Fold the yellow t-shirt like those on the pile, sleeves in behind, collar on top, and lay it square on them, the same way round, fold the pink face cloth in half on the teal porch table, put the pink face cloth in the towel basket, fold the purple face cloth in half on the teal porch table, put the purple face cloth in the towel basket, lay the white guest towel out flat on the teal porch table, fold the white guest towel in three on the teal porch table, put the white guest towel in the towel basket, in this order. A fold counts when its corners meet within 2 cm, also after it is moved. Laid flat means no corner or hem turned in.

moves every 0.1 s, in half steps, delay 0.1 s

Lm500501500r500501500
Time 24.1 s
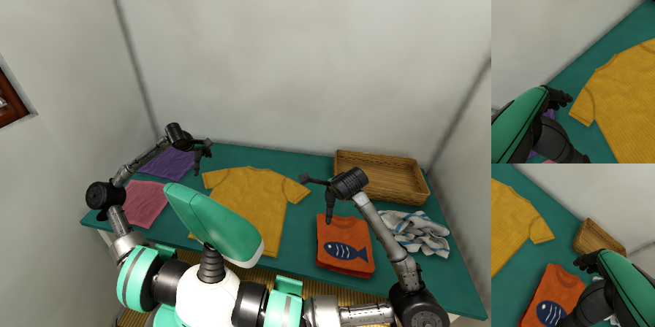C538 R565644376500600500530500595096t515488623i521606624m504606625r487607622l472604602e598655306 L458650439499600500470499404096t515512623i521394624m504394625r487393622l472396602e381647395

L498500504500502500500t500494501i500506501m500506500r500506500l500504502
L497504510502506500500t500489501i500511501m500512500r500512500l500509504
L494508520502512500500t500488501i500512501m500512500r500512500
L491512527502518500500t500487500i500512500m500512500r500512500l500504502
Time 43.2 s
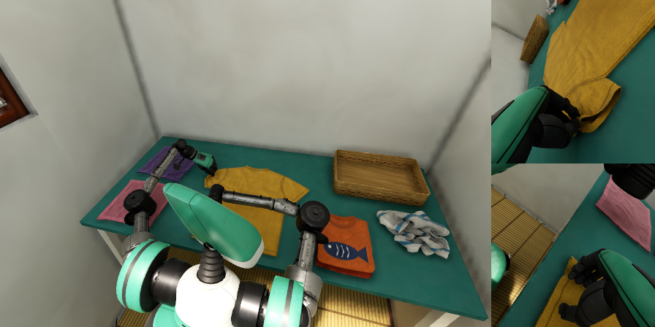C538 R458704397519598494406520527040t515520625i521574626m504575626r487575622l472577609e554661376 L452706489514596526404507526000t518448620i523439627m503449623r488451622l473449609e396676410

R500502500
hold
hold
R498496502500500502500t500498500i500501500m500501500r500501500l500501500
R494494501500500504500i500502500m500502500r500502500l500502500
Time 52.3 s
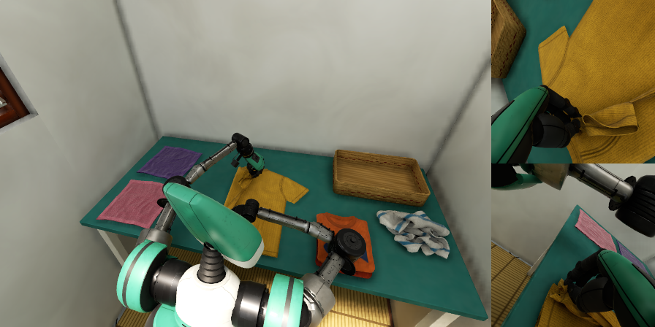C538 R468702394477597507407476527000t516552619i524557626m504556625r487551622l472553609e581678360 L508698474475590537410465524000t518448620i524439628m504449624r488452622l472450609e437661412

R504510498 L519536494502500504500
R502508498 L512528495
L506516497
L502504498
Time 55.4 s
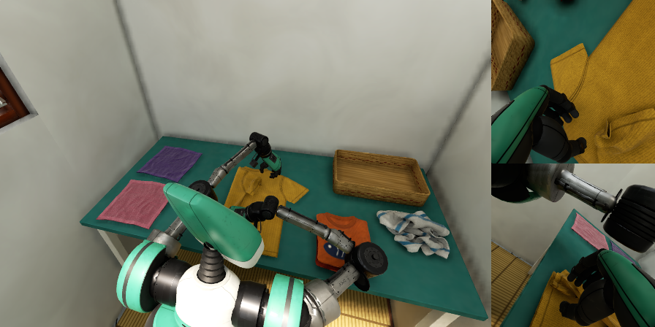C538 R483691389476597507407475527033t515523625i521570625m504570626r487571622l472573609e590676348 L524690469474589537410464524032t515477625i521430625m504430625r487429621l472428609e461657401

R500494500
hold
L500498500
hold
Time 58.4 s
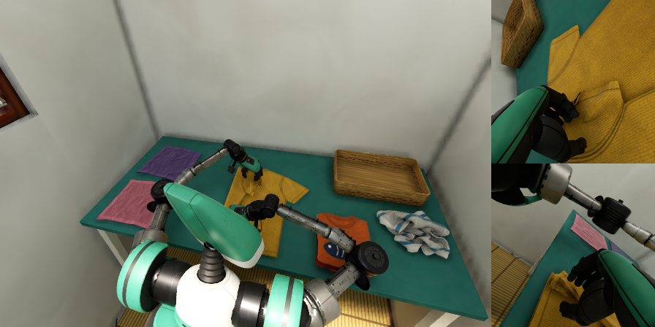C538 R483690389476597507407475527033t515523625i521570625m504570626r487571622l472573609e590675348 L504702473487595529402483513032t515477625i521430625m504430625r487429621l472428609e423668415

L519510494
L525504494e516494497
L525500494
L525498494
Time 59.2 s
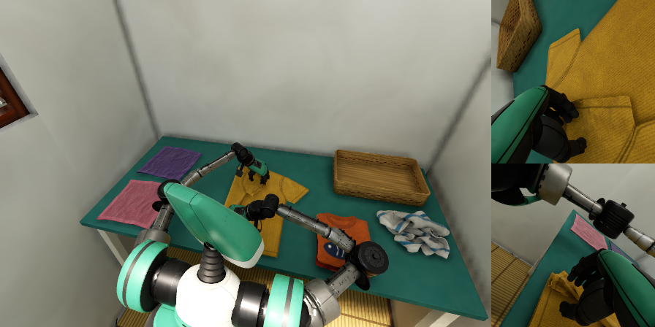C538 R483690389476597507407475527033t515523625i521570625m504570626r487571622l472573609e590675348 L514704470487595529402483513032t515477625i521430625m504430625r487429621l472428609e431667414

L525498494
L518490496
L515482493
L508478497
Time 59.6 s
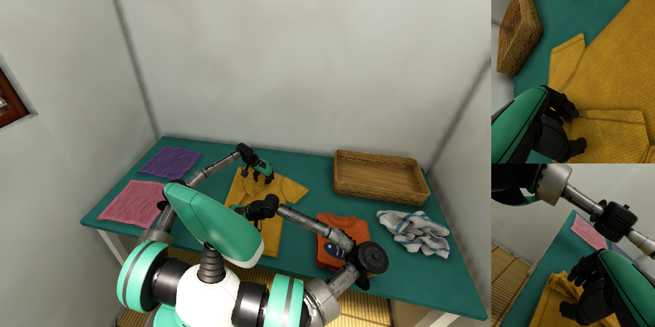C538 R483690389476597507407475527033t515523625i521570625m504570626r487571622l472573609e590675348 L518703470487595529402483513032t515477625i521430625m504430625r487429621l472428609e435666413

L506480497
L502484498
L500488500
hold
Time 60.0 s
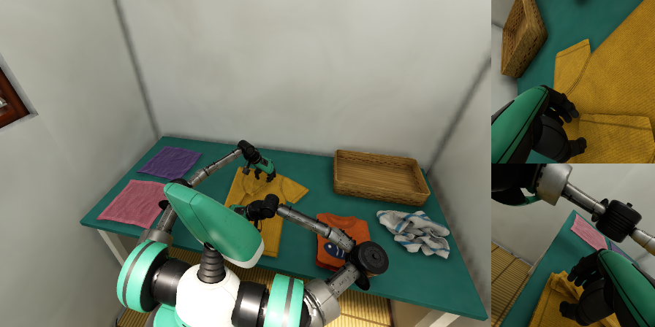C538 R483690389476597507407475527033t515523625i521570625m504570626r487571622l472573609e590675348 L519699469487595529402483513032t515477625i521430625m504430625r487429621l472428609e437665413

hold
hold
L494494501500496498500t500505500i500495500m500495500r500495500l500495500
L484486503499492494500t500506500i500494500m500494500r500494500l500493500
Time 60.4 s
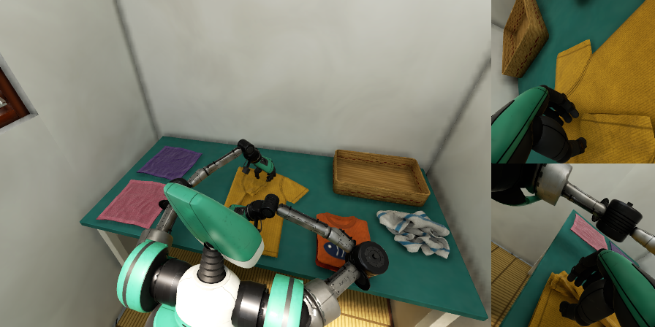C538 R483690389476597507407475527033t515523625i521570625m504570626r487571622l472573609e590675348 L519698469488595529402484511037t515479625i521427625m504427625r487427621l472425609e436665413

L471476505497488490500
L461470505495486488500e451492508
L447464505493482485500e433490504
L435462506491478483500e420494501
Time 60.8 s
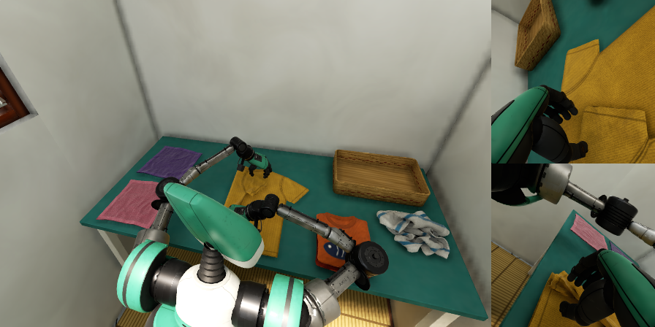C538 R483690389476597507407475527033t515523625i521570625m504570626r487571622l472573609e590675348 L511693470493597525400492501044t515483625i521424625m504424625r487424621l472421609e425663414

L427460505491478483500
L425466505491478483500
L425466503493480483500
L425470503493480487500
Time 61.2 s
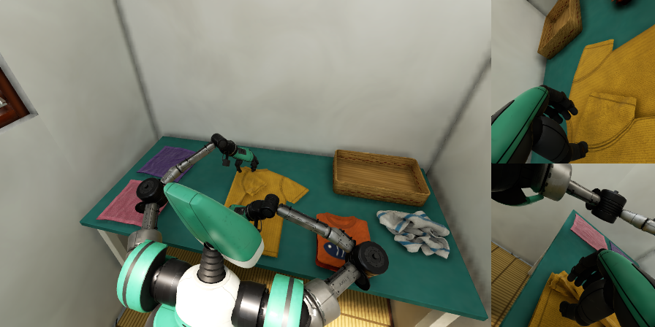C538 R483690389476597507407475527033t515523625i521570625m504570626r487571622l472573609e590675348 L496685471502598519401505485044t515483625i521424625m504424625r487424621l472421609e407664413

L427472503493478491500
L432476502492474495500e445490481
L434478500492472497500
L432478498492470499500
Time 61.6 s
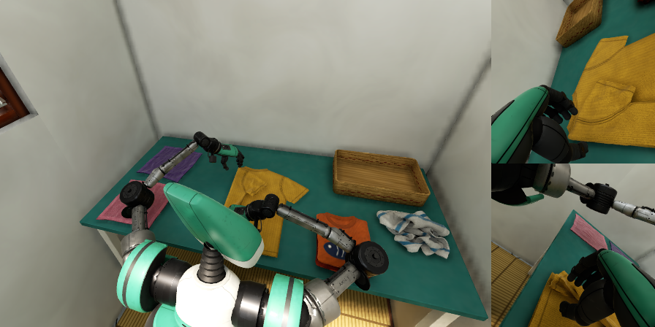C538 R483690389476597507407475527033t515523625i521570625m504570626r487571622l472573609e590675348 L481680471504599515406509466044t515483625i521424625m504424625r487424621l472421609e395663408

L428480497492470501500
L424480497492472501500
L422482497492472499500
L422482497492472499500
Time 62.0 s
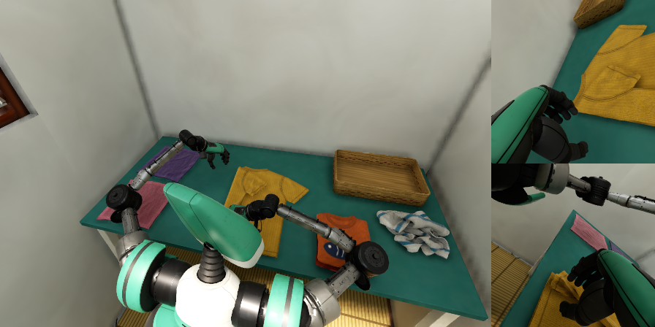C538 R483690389476597507407475527033t515523625i521570625m504570626r487571622l472573609e590675348 L462675470502600509417507444044t515483625i521424625m504424625r487424621l472421609e385663403

L422482495492474501500e462492474
L422484495492476501500e462492472
L422484495492476499500
L424486495494476499500
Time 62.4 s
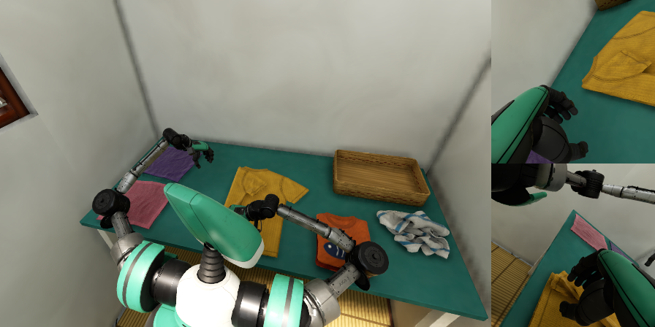C538 R483690389476597507407475527033t515523625i521570625m504570626r487571622l472573609e590675348 L448673469501600504428503431044t515483625i521424625m504424625r487424621l472421609e376662397

L430486494496478502500
L440490495496482502500
L456492498496488500500
L470494499496492500500
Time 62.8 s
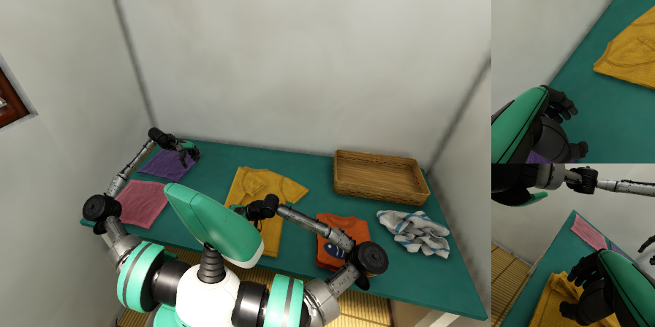C538 R483690389476597507407475527033t515523625i521570625m504570626r487571622l472573609e590675348 L435670468501600501438501422044t515483625i521424625m504424625r487424621l472421609e371663393

L484496499
hold
hold
hold
hold
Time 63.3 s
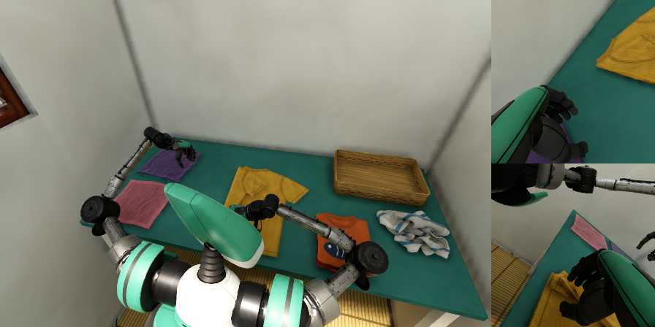C538 R483690389476597507407475527033t515523625i521570625m504570626r487571622l472573609e590675348 L433670468501600500439500421044t515483625i521424625m504424625r487424621l472421609e371663392

R506496503500504500500t500499500i500502500m500502500r500501500l500501500
R511490507500510498500t500494500i500506500m500506500r500506500l500506500
R519484512498516496500
R525482516496520496500
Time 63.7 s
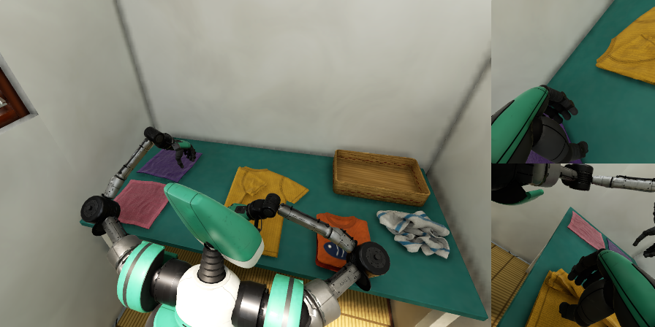C538 R485688391478597508409476533042t515519625i521575626m504575626r487576622l472578610e591673347 L433670468500600500439500421044t515483625i521424625m504424625r487424621l472421609e371663392

R532480523494524495500
R538476528495528493500
R540476528495530493500
R540478528495532493500
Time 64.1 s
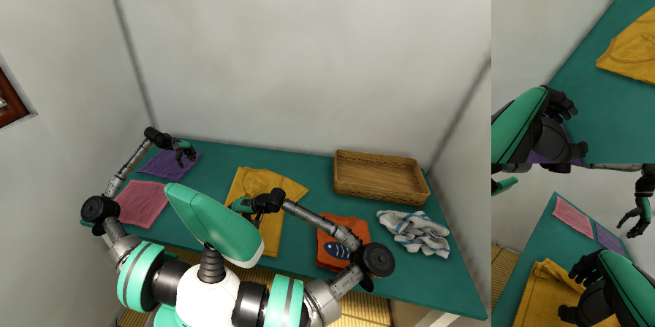C538 R493683396483598508416481552044t515517625i521576626m504576626r487577622l472579609e592669344 L433670468500600500439500421044t515483625i521424625m504424625r487424621l472421609e371663392

R542480528493532493500e503476488
R541482530493530491500e501474492
R541484530495530491500e499476494
R541486530495530491500
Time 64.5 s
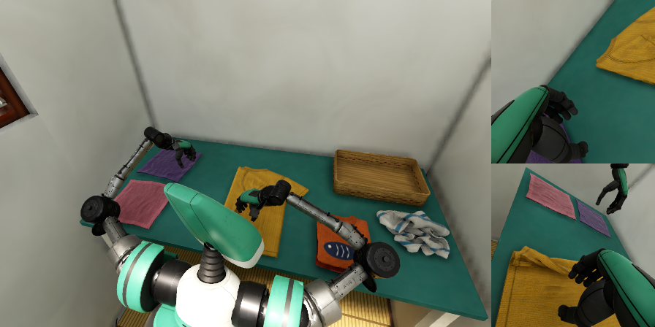C538 R502680403490599506430489570044t515517625i521576626m504576626r487577622l472579609e593664342 L433670468501600500439500421044t515483625i521424625m504424625r487424621l472421609e371663392

R543488532495530493500
R543490532495530493500
R543492532495530491500
R543492532495530491500
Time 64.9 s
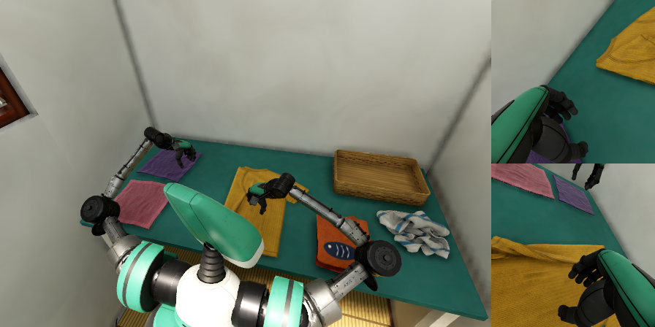C538 R512678410496600503447495585044t515517625i521576626m504576626r487577622l472579609e592661342 L433670468500600500439500421044t515483625i521424625m504424625r487424621l472421609e371663392

R543494534495530493500
R545498534496530496500
R545500534498532496500
R547502534500532498500e498490498
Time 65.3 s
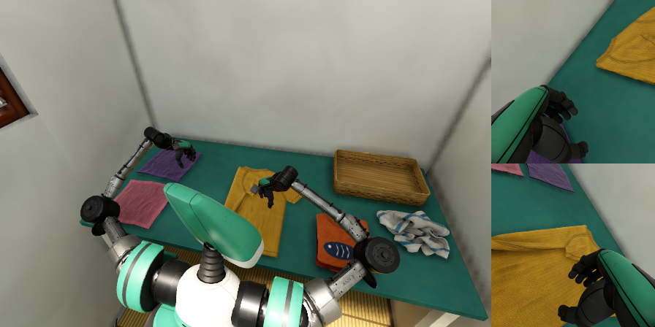C538 R523677418500600500471500596044t515517625i521576626m504576626r487577622l472579609e591660343 L433670468500600500439500421044t515483625i521424625m504424625r487424621l472421609e371663392

R549504535500532500500e500494496
R551506537500532500500e500500500
R555508541500532498500e498498504
R555508541502530498500
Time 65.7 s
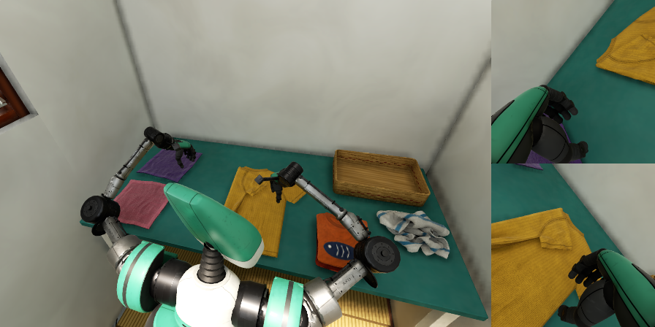C538 R533679426500600500492500600044t515517625i521576626m504576626r487577622l472579609e591659343 L433670468501600500439500421044t515483625i521424625m504424625r487424621l472421609e371663392

R555510541502530500500
R556510541500532500500
R555512541500532498500
R553512541500532498500
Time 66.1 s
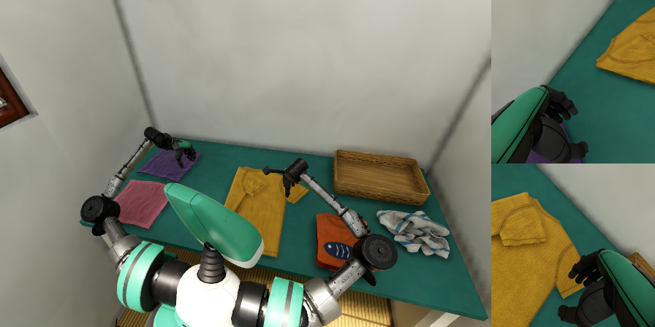C538 R545681435500600500515500599044t515517625i521576626m504576626r487577622l472579609e590660345 L433670468500600500439500421044t515483625i521424625m504424625r487424621l472421609e371663392

R551512539500532500500
R547512536502532500500e488494517
R543512534502532498500e489494515
R537510530502532498500e486494519
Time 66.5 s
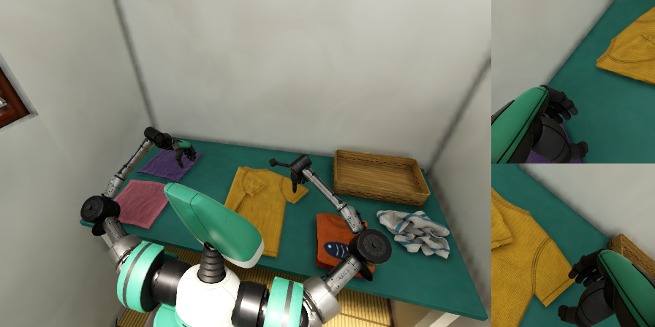C538 R555684444499600500538500592044t515517625i521576626m504576626r487577622l472579609e587659349 L433670468500600500439500421044t515483625i521424625m504424625r487424621l472421609e371663392

R532512525500532498500
R526512522500530498500
R522516518500530498500
R520522518502530500500
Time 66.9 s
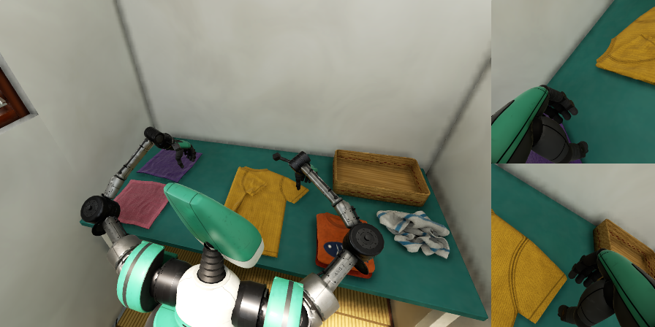C538 R562688449500600500561500579044t515517625i521576626m504576626r487577622l472579609e584659353 L433670468500600500439500421044t515483625i521424625m504424625r487424621l472421609e371663392

R518534518502526498500
R518542518502522496500
R511540513502516496500
R505528507502512498500
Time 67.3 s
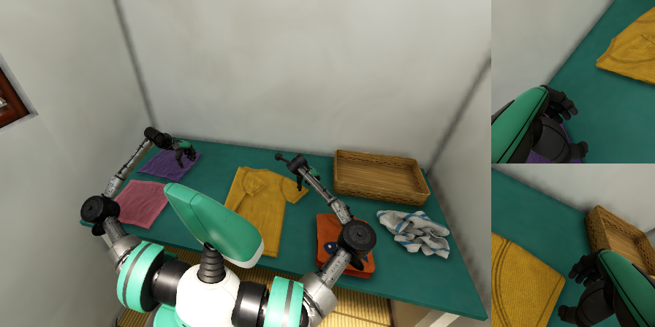C538 R565695452501600501571498570044t515517625i521576626m504576626r487577622l472579609e582661357 L433670468500600500439500421044t515483625i521424625m504424625r487424621l472421609e371663392

R502514500
R500504498
hold
hold
R500502500
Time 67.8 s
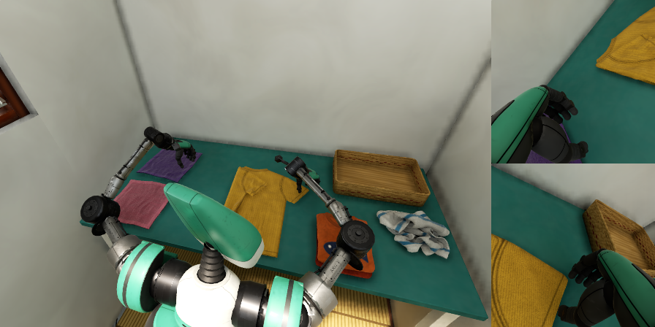C538 R565697453502600502573497568044t515517625i521576626m504576626r487577622l472579609e582662357 L433670468500600500439500421044t515483625i521424625m504424625r487424621l472421609e371663392

R500504500
R500508500
R500510502
R500512502500498500500
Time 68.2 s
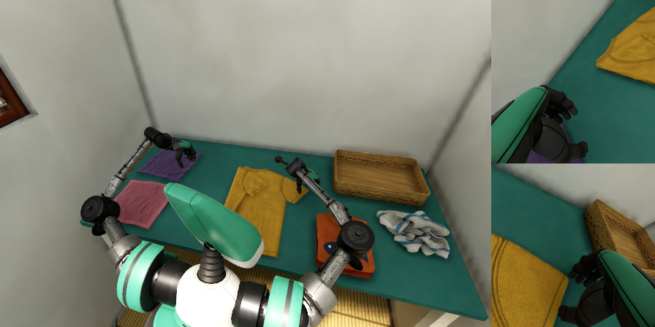C538 R565699453502600502573497568044t515517625i521576626m504576626r487577622l472579609e582663357 L433670468500600500439500421044t515483625i521424625m504424625r487424621l472421609e371663392

R500514502e500498500
R500516502500498500500
R500514502
R500514502500498500500
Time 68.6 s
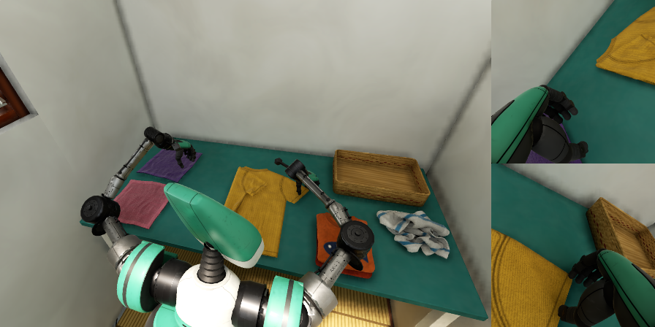C538 R565702454502600502572497569044t515517625i521576626m504576626r487577622l472579609e582664357 L433670468500600500439500421044t515483625i521424625m504424625r487424621l472421609e371663392

R500512502
R500508500
R500504500
hold
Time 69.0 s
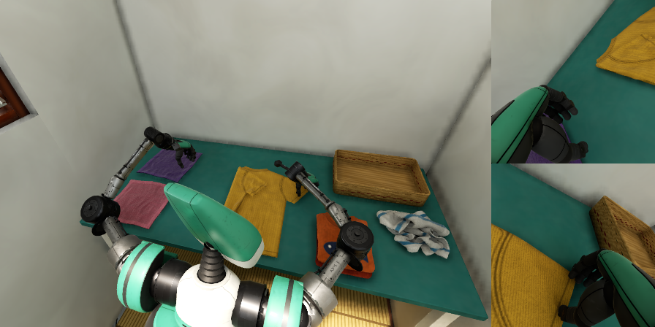C538 R565704454502600502571497570044t515517625i521576626m504576626r487577622l472579609e582664357 L433670468500600500439500421044t515483625i521424625m504424625r487424621l472421609e371663392

hold
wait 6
R500502498
R500506498
R500506500
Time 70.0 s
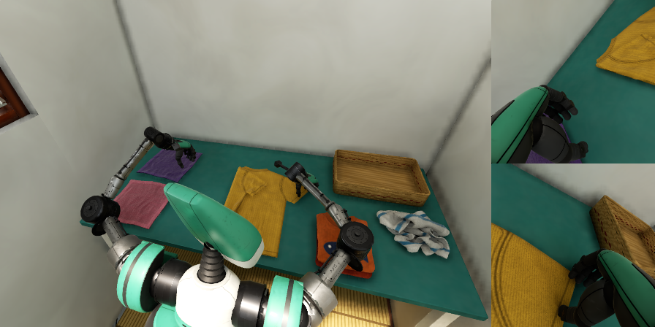C538 R565705454502600502571497570044t515517625i521576626m504576626r487577622l472579609e582665357 L433670468500600500439500421044t515483625i521424625m504424625r487424621l472421609e371663392

R500506500
R500506500
R500508500500498500500
hold
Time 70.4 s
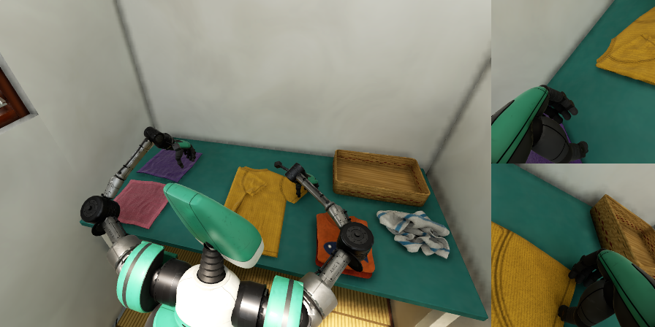C538 R565705454502600502571497570044t514517625i521576626m504576626r487577622l472579609e583665357 L433670468501600500439500421044t515483625i521424625m504424625r487424621l472421609e371663392

R500508500500500500500t501501499m500500499
hold
hold
Rt502501500m501501500
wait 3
Rm500500501
R500508498t501505501i500496500m499496501r500496500l500496500
Rt501501501i500499500m499499501r500495500
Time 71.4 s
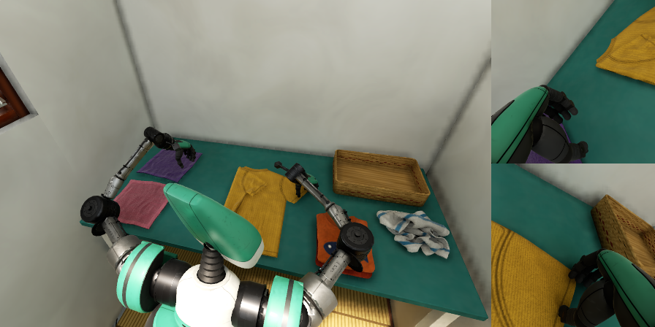C538 R565706454502600502571497570045t514517624i521576626m505576625r487577622l472579609e583665357 L433670468501600500439500421044t515483625i521424625m504424625r487424621l472421609e371663392

R498508498t502515498i500492499m500497499r500494500l500494500
Rt503532491i500483496m500492497r500495500l500495500
R498508498t505543483i500476493m500488496
Rt504533485i499481494m500488497r500495500l500495500
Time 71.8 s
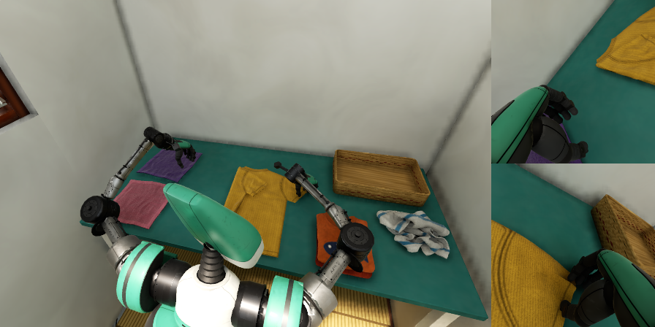C538 R565706454502600502571497570013t516538620i521563623m504569623r487570622l472572609e583666357 L433670468501600500439500421044t515483625i521424625m504424625r487424621l472421609e371663392

R498504496t502517492i499487496m500491499r500494500l500494500
R496504496t502511496i499488497r500494500l500494500
Rt502509497m500497501r500494500l500494500
R498508498t501507498i500488497r500495500l500495500
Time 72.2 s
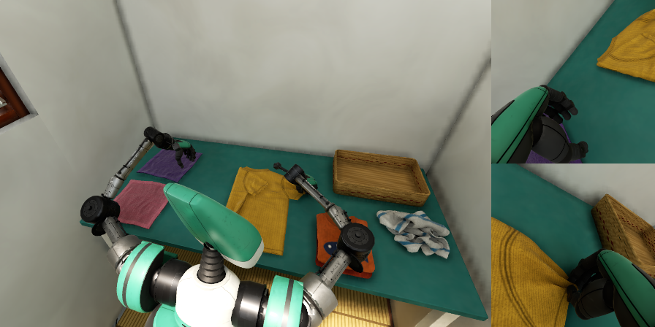C538 R564706453502600503571497570000t516547618i520561624m504560622r487563622l472565609e583665357 L433670468501600500439500421044t515483625i521424625m504424625r487424621l472421609e371663392

R498508496t501504499i500490497r500495500l500496500
R496508496t500501500i500491498m500498500l500497500
R496510496t500505499i500489497m500497500r500497500l500497500
hold
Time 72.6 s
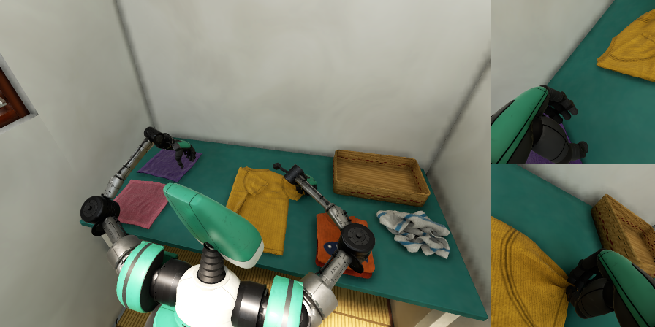C538 R564706453502600503571497570000t517546619i521560624m504559623r487558622l472560610e583665356 L433670468501600500439500421044t515483625i521424625m504424625r487424621l472421609e371663392

R496508496t502515493i499484495m501495499
R494510495t503525486i499479491m501492497r500499500l501499500
Rt503525485i499478491m501491497r500498500l501498500
R496508498t503526484i498477490
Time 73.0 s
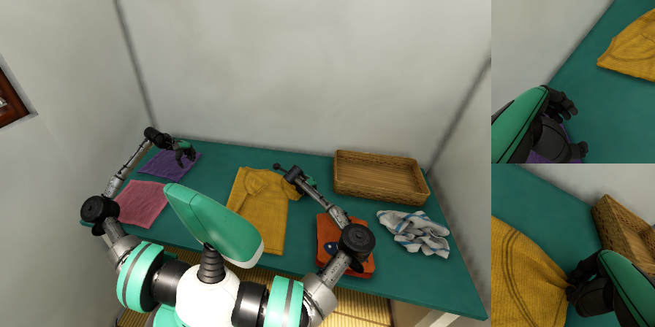C538 R563706452502600503571496570000t517547620i524559625m505557623r487556622l472558610e583665356 L433670468501600500439500421044t515483625i521424625m504424625r487424621l472421609e371663392

Rt503525485m500491497r500498500l500498500
Rt503525485m500490496r500498500l500498500
Rt506525485i498477490r500498500l500498500
hold
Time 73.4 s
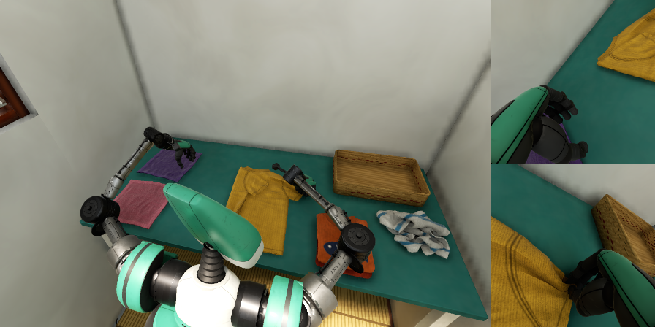C538 R562706452502600503571497570000t513549619i520558625m504557624r487553622l473555610e583665356 L433670468501600500439500421044t515483625i521424625m504424625r487424621l472421609e371663392

Rm501489495l500499500
Rt507526484i499476489r500499500l500499500
hold
Rm501489495
Rr500499500l500499500
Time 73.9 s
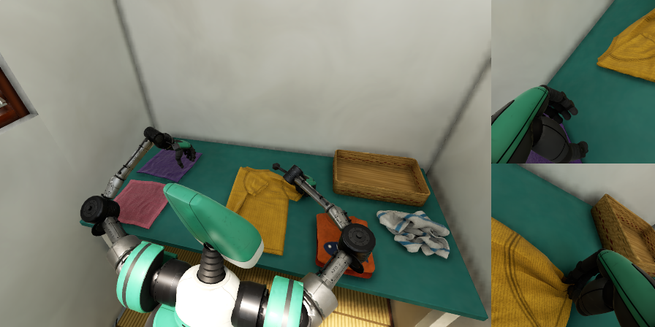C538 R563706452502600503571497570000t515549620i523557625m504557625r487551622l472553610e583665356 L433670468501600500439500421044t515483625i521424625m504424625r487424621l472421609e371663392

hold
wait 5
R496490502498498498500
R490480503496494496500
R483470507496492496500t506527483i496476489m501488494
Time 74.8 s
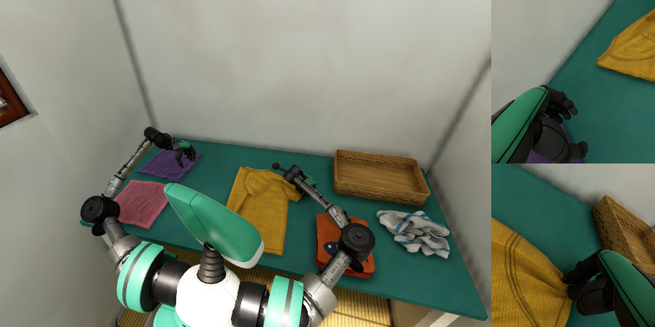C538 R562703452504600501569496572000t515549620i523557626m504557625r487551622l472553610e583665357 L433670468500600500439500421044t515483625i521424625m504424625r487424621l472421609e371663392

R480464504496492496500
R477460506495492493500
R477460508495490491500
R473462510495488491500r500499500l500499500
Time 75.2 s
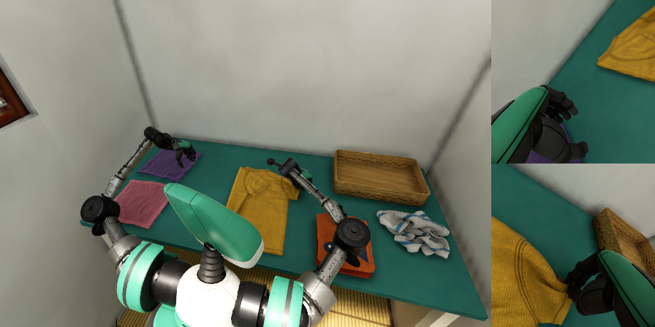C538 R557696454508600499565496576000t515549620i523557626m505557625r487551622l472553610e579661360 L433670468500600500439500421044t515483625i521424625m504424625r487424621l472421609e371663392

R471462509495486491500
R467462511495484489500
R463464511493484489500e468472517
R461468510491482489500
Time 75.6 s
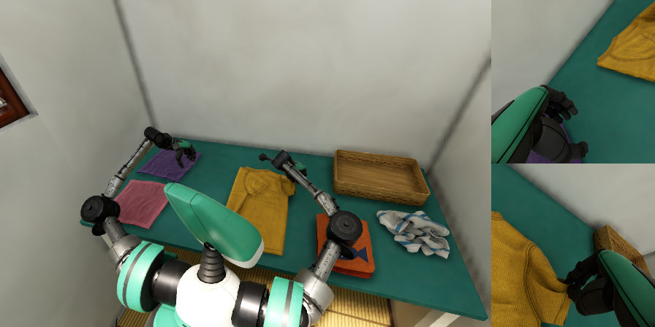C538 R551688456516599495555495583000t515549620i523557626m505557625r487550622l472552610e573656364 L433670468500600500439500421044t515483625i521424625m504424625r487424621l472421609e371663392

R457468512493480487500
R455472514493480485500
R452474516491478485500
R450478516489478485500
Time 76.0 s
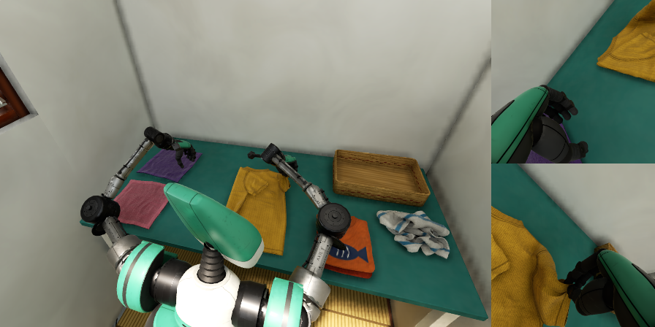C538 R541682458527596492542496591000t515549620i523557626m505557625r487550622l472552610e564652369 L433670468500600500439500421044t515483625i521424625m504424625r487424621l472421609e371663392

R449482513491478485500
R449486513491476485500
R448490515491476485500
R446496515489476483500e450490520
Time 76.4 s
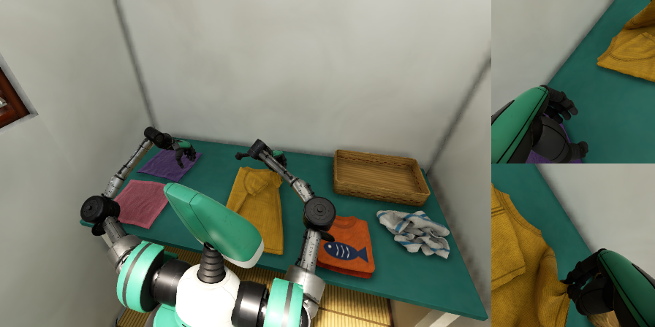C538 R531679461539592491525499597000t515549620i524557626m505557625r487550622l472552610e554651373 L433670468500600500439500421044t515483625i521424625m504424625r487424621l472421609e371663392

R446500515489476483500e448492515
R446504515491476485500e452498516
R449508513491476485500e455502514
R451516514491476485500
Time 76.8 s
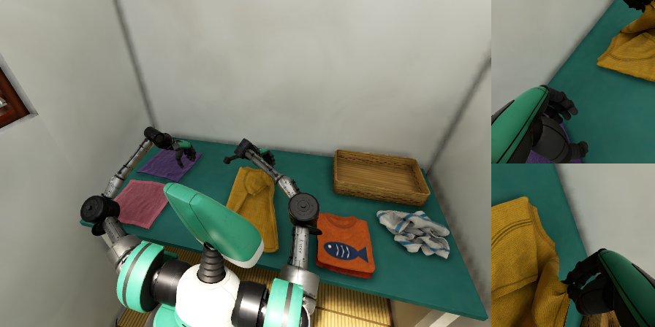C538 R520679464552585493507504600000t515549619i524557626m505557625r487550622l472552610e543650376 L433670468500600500439500421044t515483625i521424625m504424625r487424621l472421609e371663392

R453518514491478485500i496476488
R455522512491480485500
R457524510493480487500
R459528510493482489500e467524511
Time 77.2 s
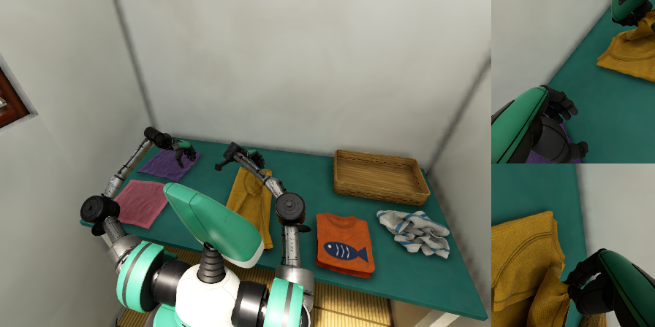C538 R510684467562579496493511599000t514550619i522557626m505557625r487550622l472552610e534652378 L433670468500600500439500421044t515483625i521424625m504424625r487424621l472421609e371663392

R463530509493482489500e469528513
R465534509493484489500e469524509
R469530507495486489500
R471534505495488491500
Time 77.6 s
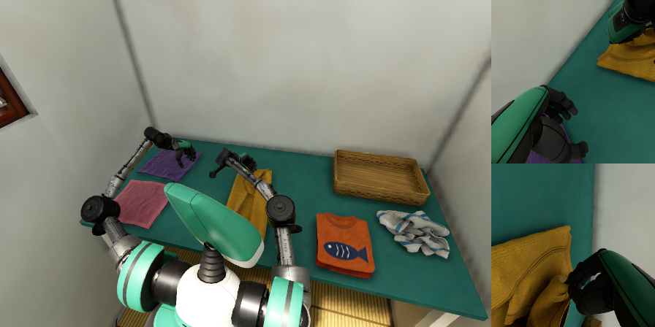C538 R503691469568573500482517597000t514550619i522557626m505557625r487550622l472552610e527658380 L433670468500600500439500421044t515483625i521424625m504424625r487424621l472421609e371663392

R475534506495488493500
R480534504497490494500
R482534504497490494500e486528505
R484534505496492496500
